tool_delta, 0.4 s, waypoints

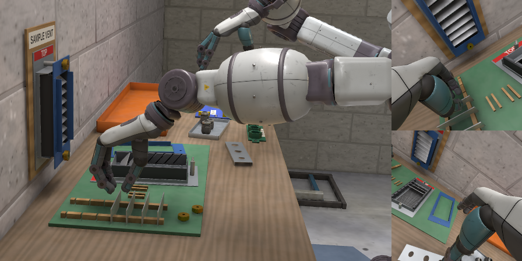R 104 253 1609, 0 100 0, -100 0 3, 119, tips 21 -14 152, 30 130 154, 6 130 155. L -142 445 1168, -7 100 2, 100 7 -6, 11, tips 21 -42 153, 29 -74 155, 6 -73 154. Base. Camera 512, 1 26 96, 100 -5 0

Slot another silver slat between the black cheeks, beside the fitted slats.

R500500500 L499502523499499500501t500500500m500500500 B500500500
